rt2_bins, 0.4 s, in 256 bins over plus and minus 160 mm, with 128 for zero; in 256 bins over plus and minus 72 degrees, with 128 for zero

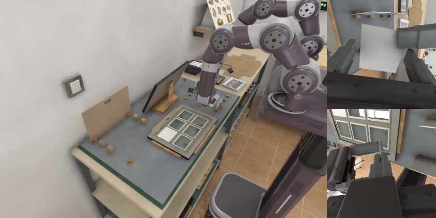R 430 0 172, -3 54 -84, 16 -83 -54, 1. L 406 26 142, 16 -83 -54, -25 -56 79, 90. Base. Camera 121 913 758, 44 -65 -62, -83 -56 0

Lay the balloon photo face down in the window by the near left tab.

0 128 128 128 128 128 128 145 128 127 128 128 128 128 56 128 128 128
